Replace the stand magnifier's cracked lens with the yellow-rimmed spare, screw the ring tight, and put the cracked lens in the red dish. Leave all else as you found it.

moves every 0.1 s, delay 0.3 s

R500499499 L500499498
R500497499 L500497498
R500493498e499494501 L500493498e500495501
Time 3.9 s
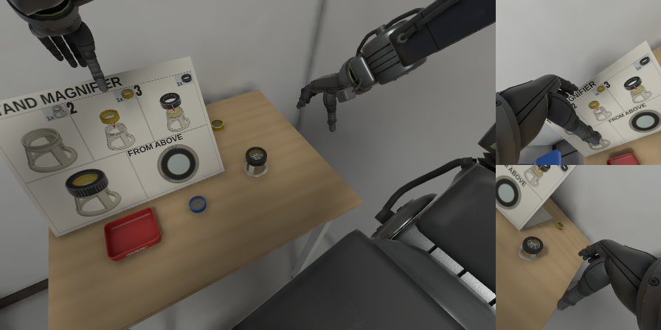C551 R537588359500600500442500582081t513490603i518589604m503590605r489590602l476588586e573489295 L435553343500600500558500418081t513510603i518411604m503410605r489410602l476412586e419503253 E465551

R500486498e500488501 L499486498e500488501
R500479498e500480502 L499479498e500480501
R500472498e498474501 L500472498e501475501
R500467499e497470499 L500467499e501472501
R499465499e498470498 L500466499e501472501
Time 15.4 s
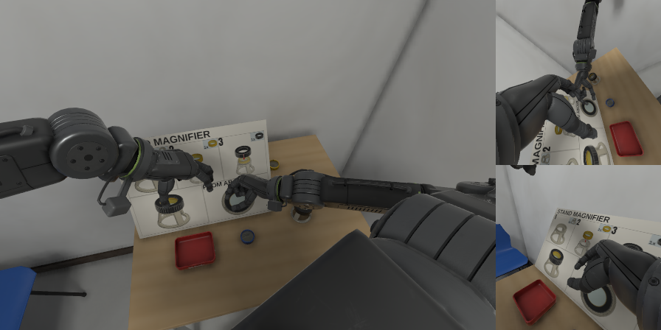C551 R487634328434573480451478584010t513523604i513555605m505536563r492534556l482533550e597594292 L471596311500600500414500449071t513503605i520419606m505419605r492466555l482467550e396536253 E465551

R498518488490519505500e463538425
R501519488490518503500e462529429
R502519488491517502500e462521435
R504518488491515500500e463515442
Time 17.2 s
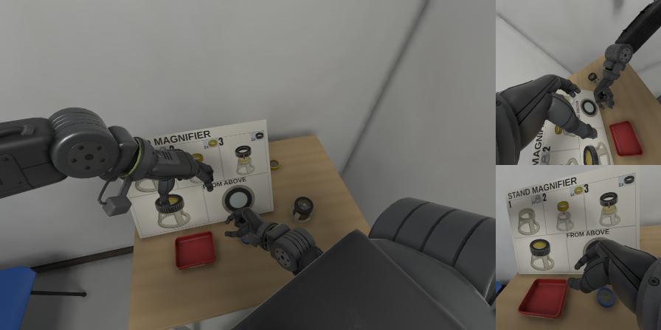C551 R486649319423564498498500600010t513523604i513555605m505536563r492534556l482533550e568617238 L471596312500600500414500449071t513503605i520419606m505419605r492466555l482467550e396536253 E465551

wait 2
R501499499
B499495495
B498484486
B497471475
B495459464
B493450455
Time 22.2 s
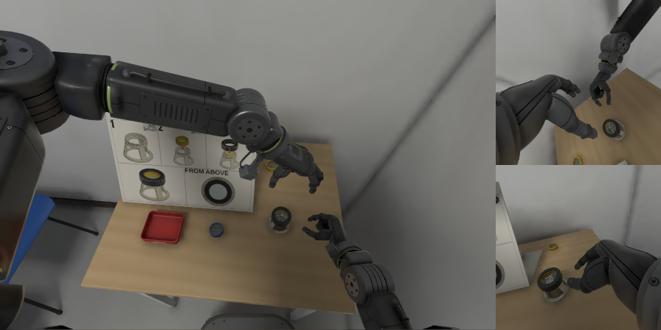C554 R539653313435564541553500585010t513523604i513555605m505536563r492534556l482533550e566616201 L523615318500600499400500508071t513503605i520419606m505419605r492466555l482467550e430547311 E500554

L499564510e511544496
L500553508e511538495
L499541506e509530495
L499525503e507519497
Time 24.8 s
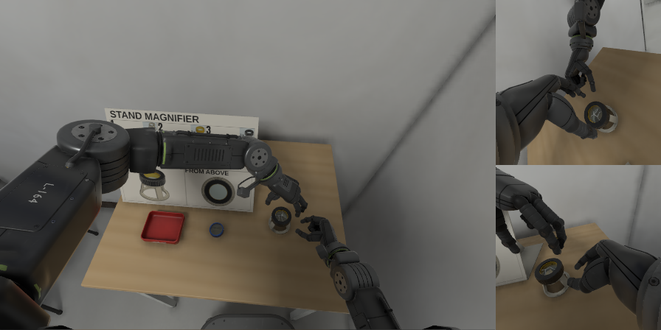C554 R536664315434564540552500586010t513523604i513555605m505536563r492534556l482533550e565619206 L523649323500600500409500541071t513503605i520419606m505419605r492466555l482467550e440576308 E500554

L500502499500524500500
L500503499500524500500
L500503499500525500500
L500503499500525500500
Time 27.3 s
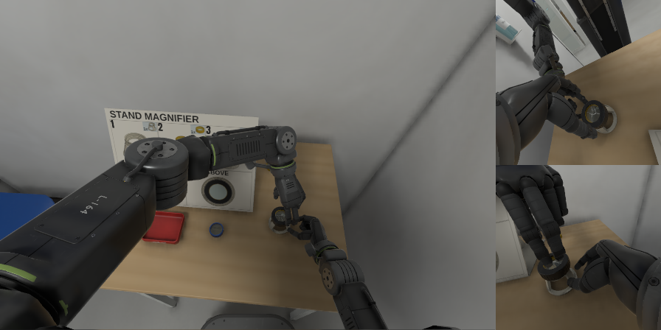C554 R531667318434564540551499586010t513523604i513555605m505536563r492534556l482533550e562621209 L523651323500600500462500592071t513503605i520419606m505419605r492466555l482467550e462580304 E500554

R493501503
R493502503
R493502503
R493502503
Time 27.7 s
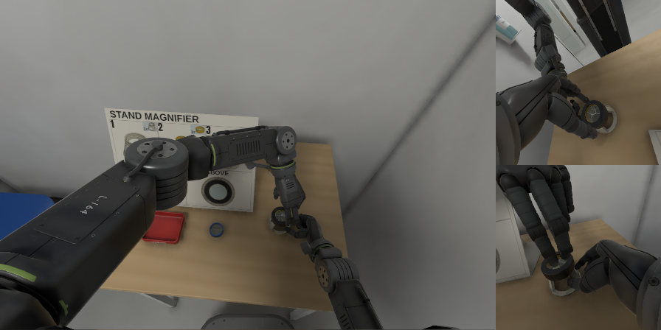C554 R529668319434564540551499586010t513523604i513555605m505536563r492534556l482533550e560621210 L523651323500600500462500592071t513503605i520419606m505419605r492466555l482467550e462580304 E500554

R493503503
R495504502
R497505501
R499506500
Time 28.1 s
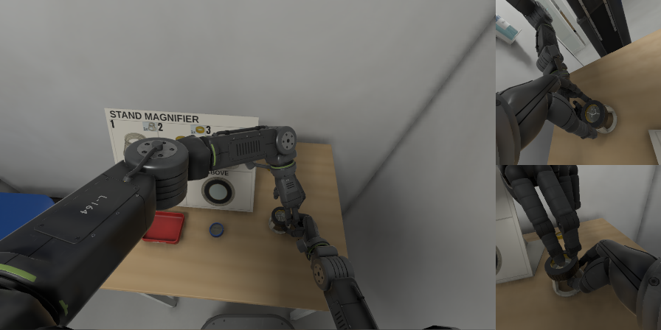C554 R527669320434564540551499586010t513523604i513555605m505536563r492534556l482533550e558622211 L523651323500600500462500592071t513503605i520419606m505419605r492466555l482467550e462580304 E500554

R499507499
R499507499
hold
hold
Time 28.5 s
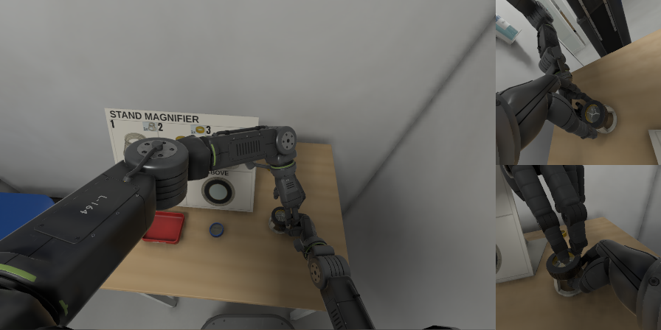C554 R526670321434564540551499586010t513523604i513555605m505536563r492534556l482533550e557623212 L523651323500600500462500592071t513503605i520419606m505419605r492466555l482467550e462580304 E500554

R500501499
hold
hold
hold
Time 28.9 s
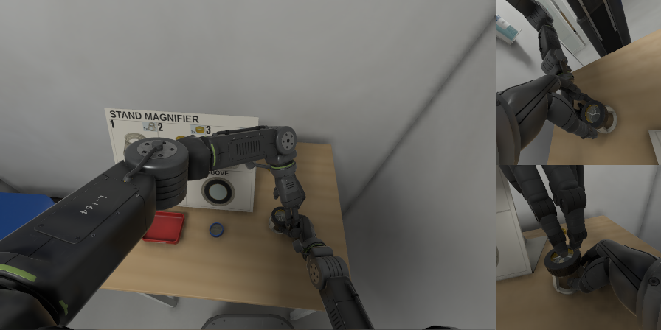C554 R526672321434564540551499586010t513523604i513555605m505536563r492534556l482533550e557623213 L523651323500600500462500592071t513503605i520419606m505419605r492466555l482467550e462580304 E500554

R499500499
R499501499
R499502499
R499503499
R499503499
R500504499
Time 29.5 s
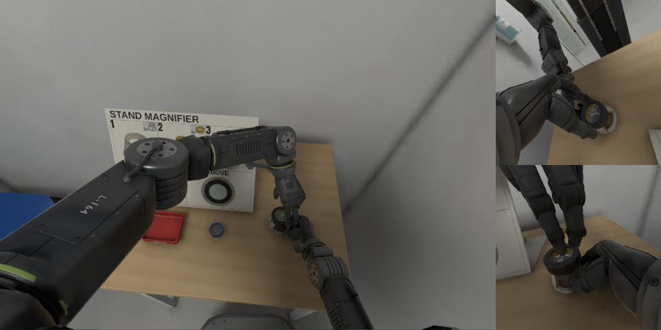C554 R526673321434564540551499586010t513523604i513555605m505536563r492534556l482533550e557623213 L523651323500600500462500592071t513503605i520419606m505419605r492466555l482467550e462580304 E500554

R499499499
R499499499
hold
hold
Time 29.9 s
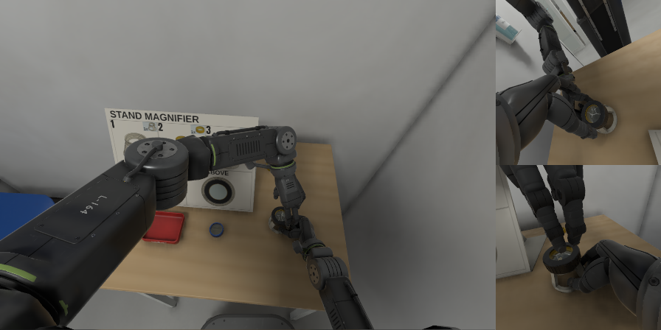C554 R526673321434564540551499586010t513523604i513555605m505536563r492534556l482533550e557623214 L523651323500600500462500592071t513503605i520419606m505419605r492466555l482467550e462580305 E500554

hold
hold
L499507499m500501500
L499514499t500497501i500501500m500502500
L500521499t500483501i500507501m500508500r500500498l500500498
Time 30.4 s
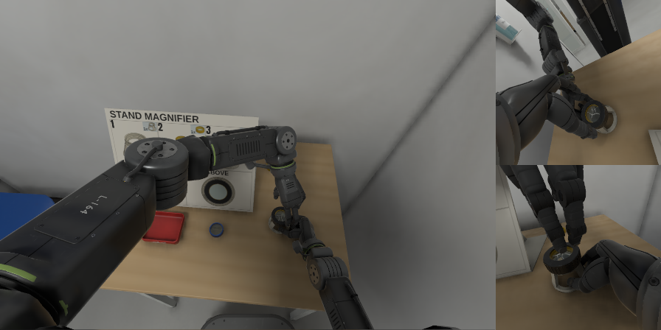C554 R526673321434564540551499586010t513523604i513555605m505536563r492534556l482533550e557623213 L523651323500600500462500592071t513503605i520419606m505419605r492466555l482467550e462580304 E500554

L500523499t500499500i500499500m500501500r500500501l500499500
L500522499t500486500i500507501m500508500r500500499l500500499
L499518499t500507499i500498499m500497500r500500501l500500501
L499512498
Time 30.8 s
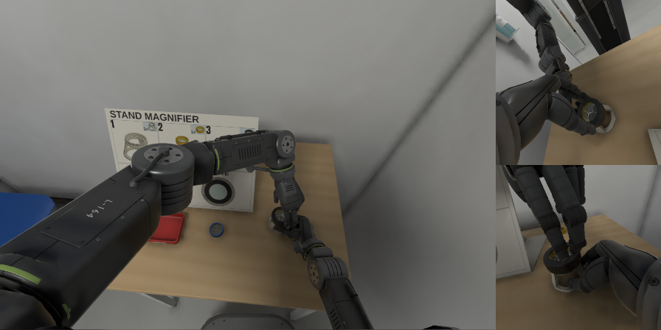C554 R526673321434564540551499586010t513523604i513555605m505536563r492534556l482533550e557623213 L523657323500600499462501592058t513493606i520423606m505424605r492466555l482467549e466583302 E500554

Lt500510499m500495500
Rl501501499 Lt500504499
Lt500500499i500502500m500503500
Lt500493500i500508500m500509500
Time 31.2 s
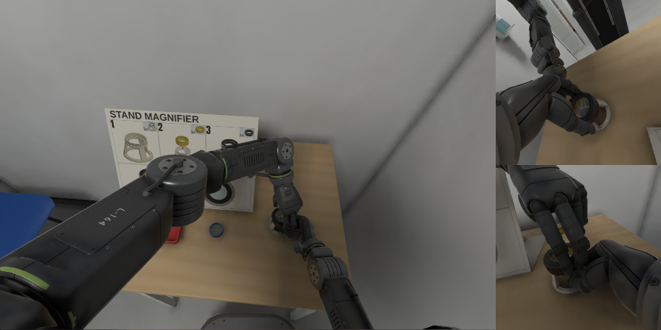C554 R526673321434564540551499586010t513523604i513555605m505536563r492534556l482533550e557623213 L523662323500600500462500592066t513500605i520421605m505421606r492466556l482467550e470586299 E500554

Lt500489500i500512500m500512500
Lt500488500i500511500m500512500
Rl500499501 Lt500501500i500499500m500501500
Lt501484499i499506500m500507498r500500499l501500499
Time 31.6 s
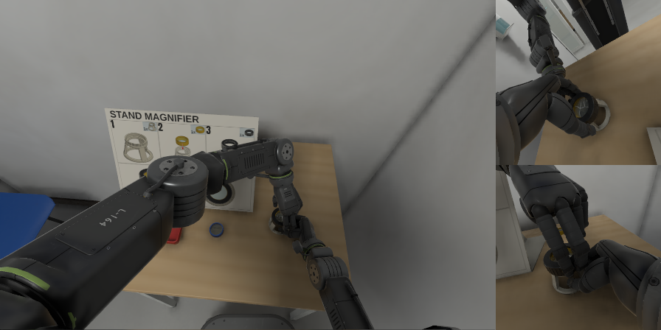C554 R526673321434564540551499586010t513523604i513555605m505536563r492534556l483534549e557623213 L523662323500600500462500592054t513495605i520428605m505428606r492466556l482467550e470586299 E500554

Lt502467494i499514498m500514495r500500497l501500498
Lt503456487i498521496m499521493
Rl499500500 Lt503457488i498521496l500500498
Lt503456486i498523495m500523493r500500498l500500498
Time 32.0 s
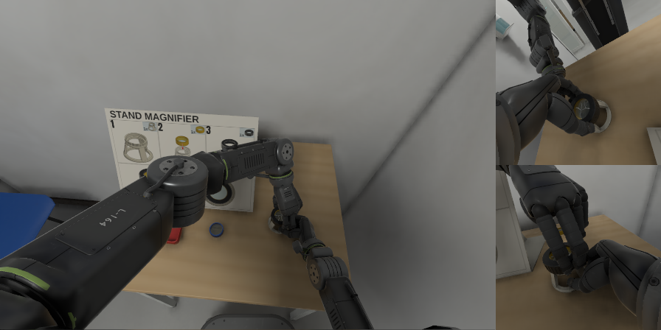C554 R526673321434564540551499586010t513523604i513555605m505536563r492534556l483533550e557623213 L523662323500600500462500592052t513494605i520429606m505430606r492466555l482467550e470586299 E500554

Lr500500498
Lr500500498l501499498
hold
Lr500500498l500500498
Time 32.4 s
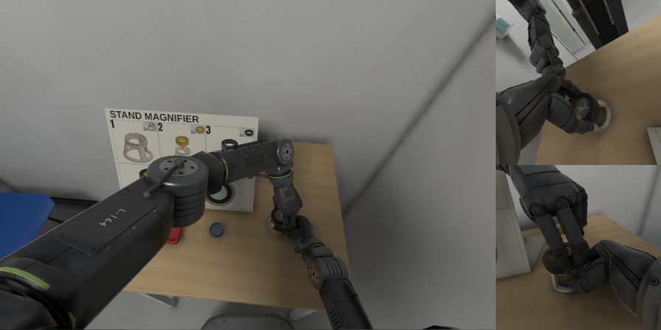C554 R526673321434564540551499586010t513523604i513555605m505536563r492534556l482533550e557623213 L523662323500600500462500592050t513493605i520430605m505430605r492466552l482467547e470586299 E500554

hold
Lt504459487i498522496m499522494r500499498l500500498
hold
Rl501500501 L501500499500498500500t503461489i498521497m500520495r500499499l500499499
L503502497500497500500r500499499
L503503496500493500500
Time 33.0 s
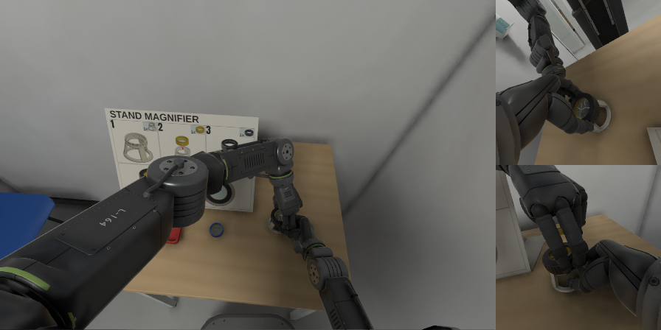C554 R526673321434564540551499586010t513523604i513555605m505536563r492534556l482533550e557623213 L523662323500600500462500592050t512493605i520430605m505430605r492466549l482467544e470586299 E500554

L502503497500488500500i498521496l500499500
L501503498501480500500
L500503498500470500500t504460488m499521494r499499499
Rl500500499 L499502499500463500500
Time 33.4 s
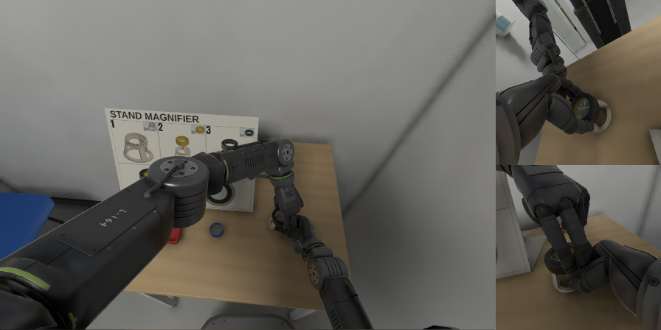C554 R526673321434564540551499586010t513523604i513555605m505536563r492534556l483533551e557623213 L524662323500600500459500591050t513493605i520430605m505430605r492465548l482466543e470586299 E500554

L498502499500460499500
L499502500500460499500
L499502499500461499500t506458488
L499502500500462499500
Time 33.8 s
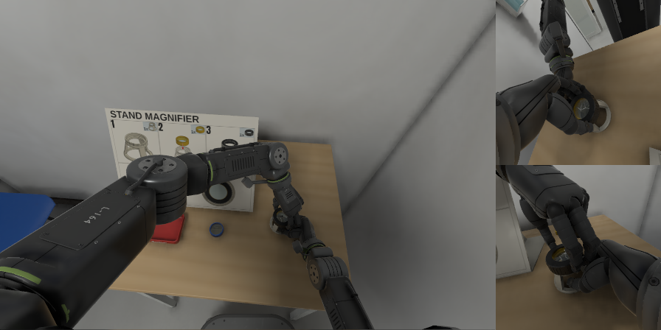C554 R526673321434564540551499586010t513523604i513555605m505537562r492534556l483533550e557623214 L524662323499600500432499573050t511493604i520431605m505431605r491464547l482465543e455588302 E500554

Rt500499500i500498500 L498502500500462500500
Ri500496500 L498502501501461500500
Rt502496501l499500501 L498502501501461500500t507460489
Rt503496501i500494499 L498502501500460499500
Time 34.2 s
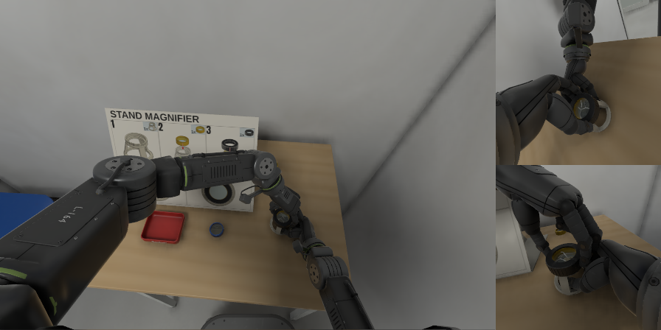C554 R526673321434564540551499586010t511525604i513559606m505536563r492534556l483533550e557623214 L524662322499600500410499544050t511493604i521431605m505430605r491464547l482465543e446589302 E500554

Rt503495501i499493499 L498502500500459499500t508461490m499520495
L498502500500456499500
Rt502496501i499494499 L499502499500450499500t504459488i497521496
Ri500495499 L499501500501444499500
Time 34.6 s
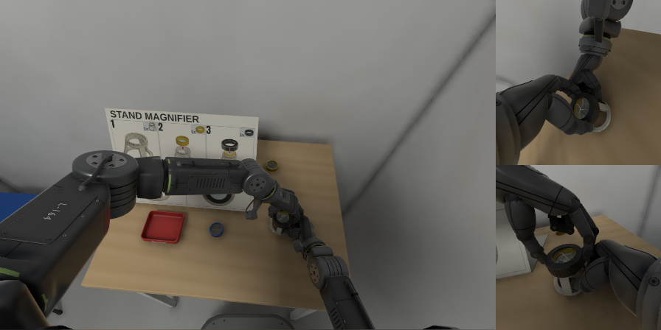C554 R526673322434564540551499586010t511525604i513559606m505536562r492534556l482533550e557623214 L524662322499600500400499504050t512493604i521431605m506431605r491464547l482465543e439586303 E500554

Rl501500499 L498501502501439499500t502457487
Rt502499500 L498500503502436500500e514546463
Rt501499500i500497499 L498500503502435500500e526535471
Rt501500500 L498500503502441500500t501458488m500519495
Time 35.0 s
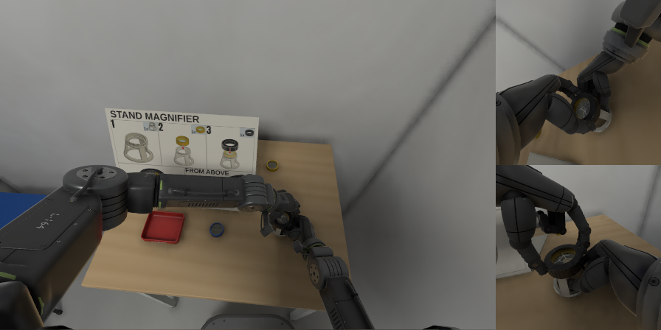C554 R527673321434564540551499586011t513522605i512555605m505536562r492534556l481533551e557623214 L524662322499600499410499456050t516494605i519431605m505432605r491464547l482465543e434593298 E500554

Rt500501500 L499500502502452500500
Rt499501499 L501499500501463500500e527506495
Rt499501499i500498499 L503499498500470500500e528469531
Rt499501500 L500500499500473500500t502459489i499520497m500519495e533439554
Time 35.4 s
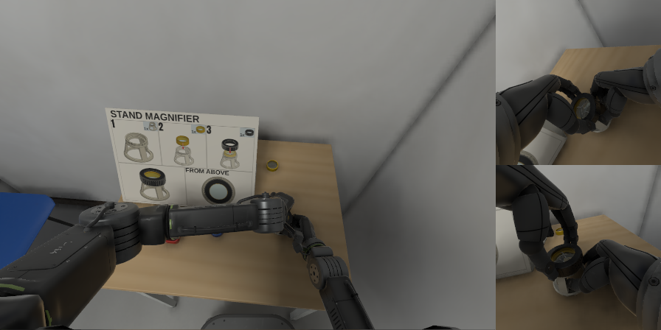C554 R526673321434564540551499586012t514521605i513555605m505536562r492534556l482533550e557623214 L523662323500600499458499409050t515494605i519431605m505432605r491464547l482465543e439606288 E500554

L496500502501475501500e537428556
Ri500499500l500500501 L493500504501479502500e534441539
L493499504501486502500t507461490i498519497m500519495e524464521
Ri500500501 L495499503
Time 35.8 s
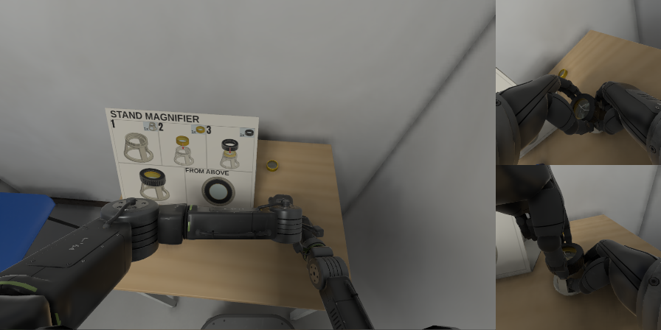C554 R527673321434564540551499586010t513523604i513554604m505536562r492534556l482533550e557623214 L525662322502600499496499400050t510493604i520431605m505431605r491464547l482465543e451595298 E500554

hold
hold
Rl500501500 Lt505460489
hold
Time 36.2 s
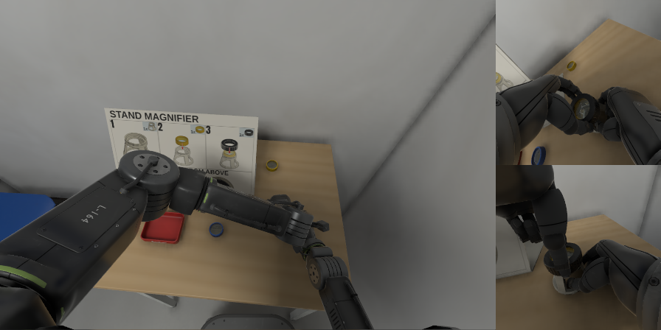C554 R526673321434564540551499586010t513523605i513555605m505536562r492534556l482533550e556623214 L523662323500600500511500401050t512494604i520431605m506431605r491464547l482465543e456586303 E500554

Ri499499499 Lt503474496i498512498m500512497
Lt500496500i500502500m500502500
Lt499501500i500499500m500499500
L499500499500501500500t499501500i500498500m500498500e497504498
